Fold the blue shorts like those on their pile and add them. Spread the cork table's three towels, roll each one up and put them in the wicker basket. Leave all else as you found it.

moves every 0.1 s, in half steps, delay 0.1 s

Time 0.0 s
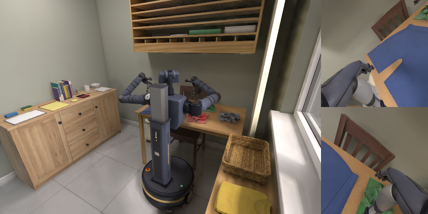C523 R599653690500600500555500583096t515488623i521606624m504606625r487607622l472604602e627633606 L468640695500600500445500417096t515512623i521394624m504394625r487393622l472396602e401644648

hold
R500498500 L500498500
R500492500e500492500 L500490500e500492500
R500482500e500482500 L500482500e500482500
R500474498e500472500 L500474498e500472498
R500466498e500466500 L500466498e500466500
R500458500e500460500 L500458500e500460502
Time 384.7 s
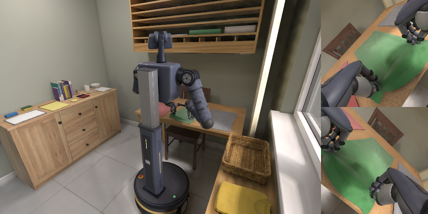C523 R567682599501600502540497592000t515540624i521552626m504551625r487552622l472555610e578640497 L531682625502600501424502435000t515463625i522448626m504449626r487453622l472451610e440620646

R498504498t500477500i500523499m500522500r500521500l500522500
R498504498
R498502498i499509499m501510499r500509499l502508499
R498502498r500506500l501504499
R498502498m500503500r500504500
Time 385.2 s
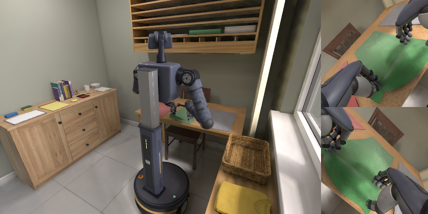C523 R567683599501600502540497592046t515516624i521577625m504577625r487576622l472579610e578640497 L531682625502600501424502435000t515463625i522448626m504449626r487453622l472451610e440620646

R498504498
hold
R498502498
R498502498
R498502498
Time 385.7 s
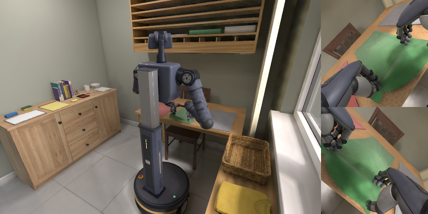C523 R566684598501600502540497592048t515515624i521578625m504578625r487579622l472581609e578640496 L531682625502600501424502435000t515463625i522448626m504449626r487453622l472451610e440620646

R500502498
R500504498
R500508498
R500508500
R500508500
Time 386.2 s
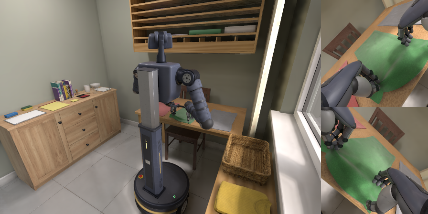C523 R566685598501600502540497592048t515515624i521578625m504578625r487579622l472581609e577640496 L531682625502600501424502435000t515463625i522448626m504449626r487453622l472451610e440620646

R500508500
R500510500
R500508500
hold
Rt501500501
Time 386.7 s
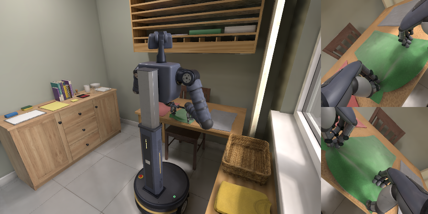C523 R566687598501600503540497592048t515515624i521578625m504578625r487579622l472581609e577640496 L531682625502600501424502435000t515463625i522448626m504449626r487453622l472451610e440620646

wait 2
Rt501505500i500495500m500495500r500495500l500495500
hold
Rt500505500i500495500m500495500r500495500l500495500
Rt500505500i500495500m500495500r500494500l500495500
Rt500505500i500495500m500495500r500494500l500495500
Rt501506500i500495500m500495500r500494500l500495500
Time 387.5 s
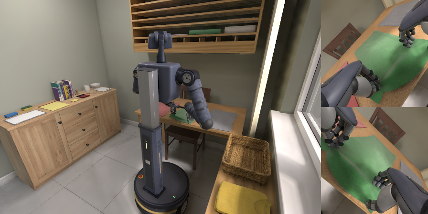C523 R566687598501600502540497592041t514517625i521572625m504573625r487572622l472574609e577640496 L531682625502600501424503435000t515463625i522448626m504449626r487453622l472451610e440620646

Rt501506500i500495500m500495500r500494500l500495500
Rt501507500i500495500m500494500r500494500l500495500
Rt501508499i500495500m500494500r500494500l500495500
Rt500509499i500494500m500494500r500494500l500495500
Ri500494500m500494500r500494500l500495500
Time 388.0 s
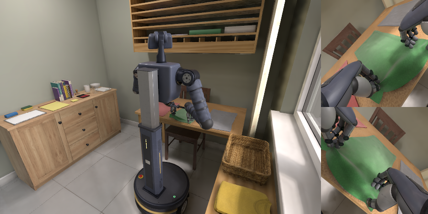C523 R566687598501600502540497592029t515521625i521565626m504565626r487562622l472566609e577640496 L531682625502600501424503435000t515463625i522448626m504449626r487453622l472451610e440620646

Rt500506500i500494500m500494500r500494500l500495500
Rt500506500i500493500m500494500r500494500l500495500
Rt500506500i500493499m500493499r500494499l500495500
Rt500507499i500492499m500493499r500494499l501495500
Rt500508499i500493499m500493499r500494500l501495500
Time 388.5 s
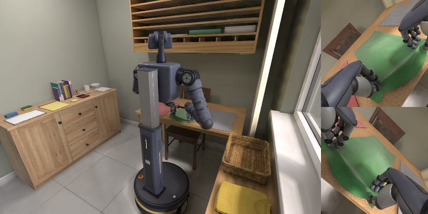C523 R566687598501600503540497592013t515529625i521556626m504557626r487553622l472558609e577640496 L531682625502600501424503435000t515463625i522448626m504449626r487453622l472451610e440620646

Ri500494499m500494499l500495500
Rt500502499i500494498m500493499l500495500
Rt501507499i500497499m501497499l500495500
Rt501514497i499494498m501496498
Rt502521494i499491497m501495497
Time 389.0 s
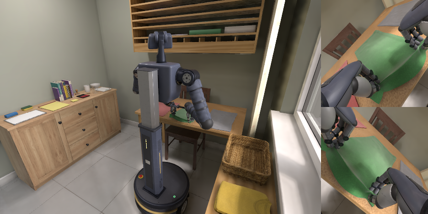C523 R566687598501600503540497592006t515530625i521551625m503551626r487547622l472551609e577640496 L531682625502600501424502435000t515463625i522448626m504449626r487453622l472451610e440620646

Rt502522493i499489496m500494497
Rt502522493
Ri499489496m501493497
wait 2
Rt502523493i498489496
hold
Rt502523492
Ri499488495m500493497
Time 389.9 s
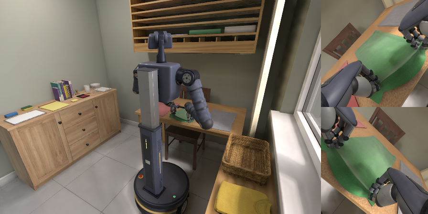C523 R566686598501600503540497592003t515533625i520551626m505551626r487547622l472549609e577640496 L531682625502600501424503435000t515463625i522448626m504449626r487453622l472451610e440620646

hold
hold
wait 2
R502486500498500502500e514498505 L502488504498500502500
R504470502496500504500 L504476508494500504500
R506466506494500504500 L509474512492500506500
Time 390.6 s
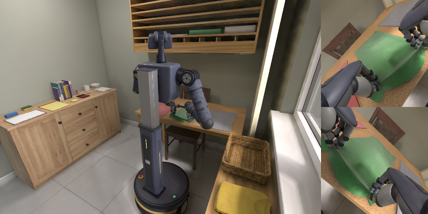C523 R566684598500600502540498592003t515533625i519551626m504551626r487547622l472549609e578640496 L531680625501600500424501435000t515463625i522448626m504449626r487453622l472451610e440619646

R506468508492500504500 L509476514492500506500
R509470512492500504500 L511480515490500506500
R511472513492500506500 L513482519488500509500e519480521
R515476517490500506500 L517484521488500509500e523478523
R517480523488500509500 L519488523488500509500
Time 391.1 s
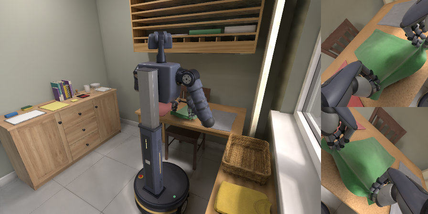C523 R568676600495600495540506591003t515533625i519551626m504550626r487547622l472549609e582640502 L534675629494599491424490436000t515463625i522449626m504449626r487453622l472451610e443615651

R519484525486500509500 L517494525489500511500
R519488527487500511500 L517498525487500511500
R521496527485500511500 L517502525485500511500
R521504529485500511500 L517506523485500511500
R521508529483500513500 L517508523485500511500
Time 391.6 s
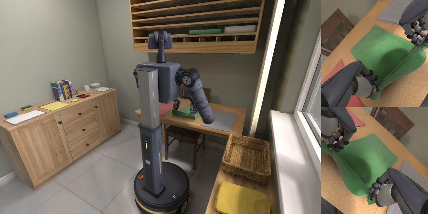C523 R573673607486597482539522590003t515533625i519551626m504550626r487547622l472549609e586640515 L538674635485596478426474438000t515463625i522449626m504449626r487453622l472451610e449611655

R521510527483500513500 L517510523487500511500
R519514525483500513500 L515514521487500511500
R517518523485500513500 L513518519487500511500
R515522521485500511500 L513520517487500511500i498509497
R513522517487500511500 L511520515486500509500
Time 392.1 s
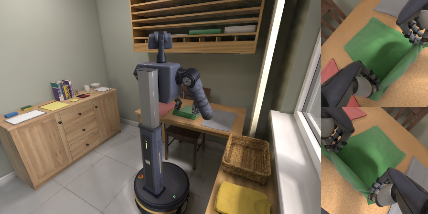C523 R578677614474591467535540585003t515533625i519551626m504550626r487547622l472549609e588639529 L542678641475591466429459443000t515463625i522449626m504449626r487453622l472451610e457611656

R508514510492500506500 L506514510
hold
L498500498500500500500
R500500498 L498498498
hold
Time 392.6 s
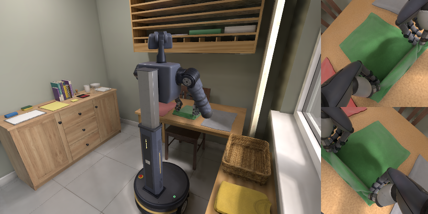C523 R579679615471588463533546582002t515533625i519551626m504550626r487547622l472549609e588638534 L543680642472588461431454445000t515463625i521449626m504450626r487453622l472451610e460611656

R502500500498500500500
R500500500
R496494494504500496500 L496496496504500498500
R489486485512500491500 L489486487512500491500
R485480479517500487500 L483480479517500487500
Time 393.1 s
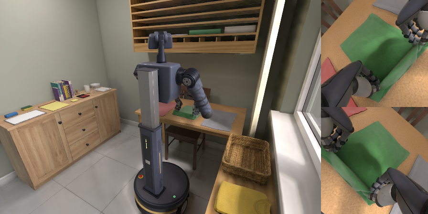C523 R579679615473589464534544583002t515533625i519551626m504550626r487547622l472549609e588638533 L543679642474589463430456444000t515463625i521449626m504450626r487453622l472451610e459611656

R483478477519500487500 L483478477519500487500
R485482479519500487500 L483482477519500487500e472498499
R487490479517500487500 L485490479517500487500
R485496479517500487500 L485496481517500487500
R485498479517500485500 L483498479517500487500
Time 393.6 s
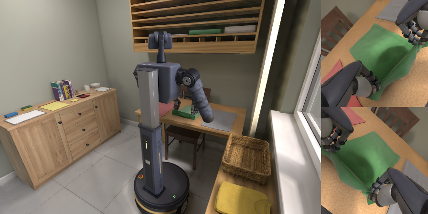C523 R575675609484597481538524589002t515533625i519551626m504550626r487547622l472549609e586640521 L539675636486597479426476438000t515463625i521449626m504450626r487453622l472451610e451611655

R485498479517500485500 L483498479519500487500
R485498479519500487500 L485500479519500487500
R487500479519498487500 L487500477517498487500
R491502476517496487500 L487502473517496487500
R493504474517494489500 L486504469519494487500
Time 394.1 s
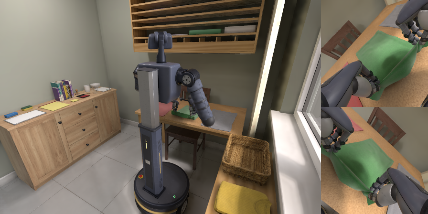C523 R572675604498600498539503592002t515534625i519552626m504551627r487547622l472549609e583640507 L535675631498600497425496434000t515463625i521449626m504449626r487453622l472451610e445615651

R495506474519492489500 L488506467519492489500
R495506474519492487500 L488506467517492489500e501528474
R495506474517492487500 L490506466517492487500
R495506476517492487500 L488506469519492487500
R493506476519494489500 L488506467519494489500
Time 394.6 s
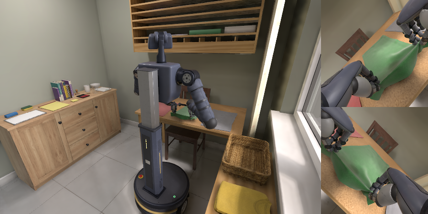C523 R571676598508599515532483593002t515535625i519553626m504551627r487547622l472549609e582637492 L533676623509599514430517430000t515463625i521449626m504449626r487453622l472451610e443623644

R493506476519496489500e485480451 L488506469519496489500
R493508480519498487500 L489508475519496489500
R491508482521498487500 L489510479521498487500
R489508483521500489500 L487510481521500487500
R489510483521500487500 L487508479521500489500e499514480
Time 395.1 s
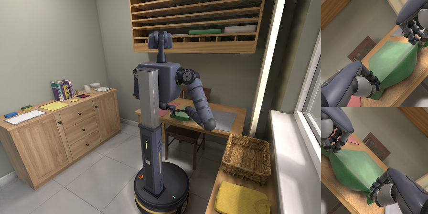C523 R569677593518592534526462589002t515535625i519553626m504551627r487547622l472549609e576632479 L530678616520592533436538433000t515463625i521449626m504449627r487453622l472451610e442630635

R491508484521500487500 L487508479521500489500e503514480
R493508486516500491500 L491508484516500491500t501484495e501512484
R496506492508500496500 L496504492508500496500
hold
hold
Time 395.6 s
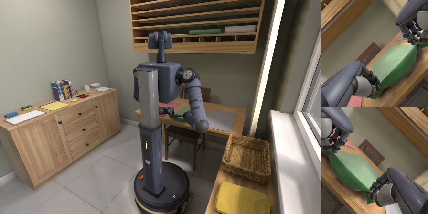C523 R567679591525585546522449583002t515535625i519553626m504551627r487547622l472549609e562631471 L528679613527585545439551439000t515463625i521449626m504449627r487453622l472451610e442633631

hold
hold
R498496494496500502500 L496496494494500502500
R493492488490500504500 L493494488490500506500
R493492486488500507500 L491494484488500507500
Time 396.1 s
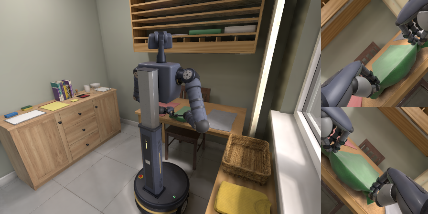C523 R567679590524587544523451584002t515535625i519553626m504551627r487547622l472549609e562630471 L527679612525587543439549438000t515463625i521449626m504449627r487453622l472451610e442633631

R493494486488500507500 L491494484488500507500
R493500486488500507500 L491500486488500507500
R491508488486500507500 L493508488488500507500
R491514488486500507500 L494512490488500507500
R496514490488500507500 L494514490488500507500
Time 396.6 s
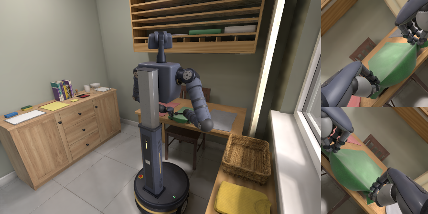C523 R564679586519593533525463589002t515535625i519553626m504551627r487547622l472549609e569629471 L525679608520592533436537433000t515463625i521449626m504449627r487453622l472451610e441633630

R500514498490500506500 L498516498488500507500
R504516506490500506500 L504516508490500506500
R506518510490500504500 L507516514492500504500
R507516512492500504500 L507516512492500504500e505494514
R502508508 L502510506
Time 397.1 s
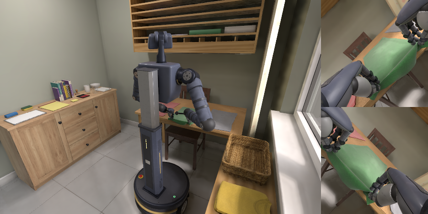C523 R564684586514596524527473592002t515535625i519553626m504551627r487547622l472549609e573630474 L525684608514596524434528430000t515463625i521449626m504449626r487453622l472451610e440632631

hold
hold
L500500500
hold
hold
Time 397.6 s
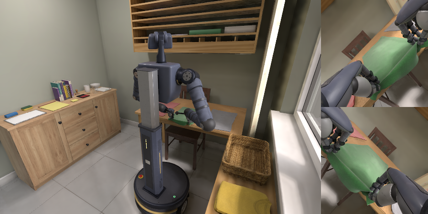C523 R565684587513596524527474593002t515535625i519553626m504551627r487547622l472549609e574631476 L526684609514596523434526430000t515463625i521449626m504449626r487453622l472451610e441632632

hold
R500500498t501518494i501487496m500494497r500501500l500502500 L498500498t501485495i499507497m500505497r500499500l500499500
R500502496t501507497i502499499m500504499r499510501l497509501 Lt501496498i500497500m499495499r499490501l499493501
R500500496t500492499i501513500m500520501r499519501l498522501 L498500498t500511499i500484501m500487500r499480501l498481501
R500498496t499486500i499522500m500521500r500521500l501521500 L496498496t500518499i500479500m500474501r500479500l500475500
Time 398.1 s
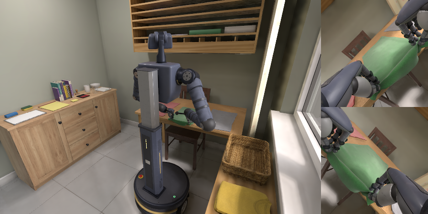C523 R564685586513596524527474593004t516534625i521552626m504553626r487553622l471554610e573631475 L525684609514596523434526430001t515464625i521448626m504447626r487448622l471447610e441632632

R500496496t499483500i499522498m500515499r501518499l502515499 Li500479499m500481500r501481500
R498496496t499490500m500508498l501508499 L498496496i500488499r501489499l502491499
R498496496i500504500l501505499 L498494496t500503500r501495499l501496499
R498494496 L496494496
R500492496 L496494498
